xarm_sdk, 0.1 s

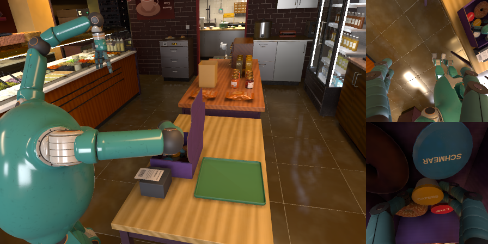R 557 -78 25, 35 21 -91, -51 86 0, 44, tips 0 -31 145, 12 29 147, -12 31 147. L 395 283 467, 0 0 -100, 0 -100 0, 126, tips 0 75 145, 12 -74 147, -12 -74 147. Base. Camera -91 -983 751, 56 71 -43, 77 -63 -4
right.set_servo_cartesian([556.7, -77.6, 25.1, 180.0, 24.4, -149.3])
right.set_gripper_position(295)
right.move_thumb(0.0, -30.8, 145.2)
right.move_index(11.5, 29.2, 146.6)
right.move_middle(-11.5, 30.8, 146.7)
left.set_servo_cartesian([394.5, 283.3, 466.8, 180.0, -0.2, 0.0])
left.set_gripper_position(850)
left.move_thumb(0.0, 75.1, 145.4)
left.move_index(11.5, -74.1, 146.5)
left.move_middle(-11.5, -74.1, 146.5)
base.move(0.0, 0.0, 0.0)

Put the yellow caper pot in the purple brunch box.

right.set_servo_cartesian([556.4, -77.8, 25.6, 180.0, 24.4, -149.4])
right.set_gripper_position(194)
right.move_thumb(0.0, -24.8, 144.0)
right.move_index(11.5, 23.5, 145.5)
right.move_middle(-11.5, 25.2, 145.6)
left.set_servo_cartesian([394.5, 283.2, 466.9, 180.0, -0.2, 0.0])
